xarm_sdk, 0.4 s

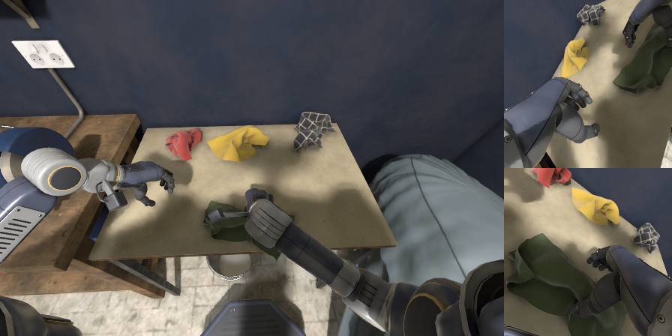R 392 -13 846, 3 9 -100, 100 -5 3, 84, tips 15 -3 124, 21 96 125, 4 97 125, -13 97 122, -28 98 106. L 420 232 930, 0 -1 -100, -78 63 0, 40, tips 15 -19 124, 21 -74 125, 4 -75 125, -13 -74 121, -28 -77 110. Base. Head -3 50. Camera 110 -3 1401, 64 -4 -77, -5 -100 0
right.set_servo_cartesian([391.7, -12.9, 845.8, 178.4, -5.5, 87.4])
right.set_gripper_position(748)
right.move_thumb(15.3, -3.1, 124.3)
right.move_index(21.1, 96.2, 125.1)
right.move_middle(3.8, 96.5, 124.8)
right.move_ring(-12.6, 96.6, 122.0)
right.move_little(-27.9, 97.6, 105.9)
left.set_servo_cartesian([419.8, 232.4, 930.5, -179.9, -0.3, -129.0])
left.set_gripper_position(355)
left.move_thumb(14.8, -19.4, 124.3)
left.move_index(21.0, -74.3, 125.0)
left.move_middle(3.9, -74.7, 125.5)
left.move_ring(-12.9, -74.5, 121.2)
left.move_little(-27.9, -76.7, 109.5)
base.move(0.0, 0.0, 0.0)
head.move(-3.1, 49.9)

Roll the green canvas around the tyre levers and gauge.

right.set_servo_cartesian([387.1, -31.0, 848.3, 177.6, -9.5, 88.9])
right.set_gripper_position(747)
right.move_thumb(15.3, -3.0, 124.3)
right.move_index(21.0, 96.4, 125.4)
right.move_middle(3.8, 97.0, 125.0)
right.move_ring(-12.7, 96.8, 122.0)
right.move_little(-27.8, 97.8, 105.9)
left.set_servo_cartesian([414.8, 188.8, 909.6, -178.0, -5.2, -116.6])
left.set_gripper_position(794)
left.move_thumb(14.8, 6.3, 124.4)
left.move_index(21.0, -96.8, 125.6)
left.move_middle(3.8, -100.7, 125.6)
left.move_ring(-12.4, -98.9, 121.5)
left.move_little(-27.1, -98.5, 105.7)
base.move(0.2, 0.0, 0.0)
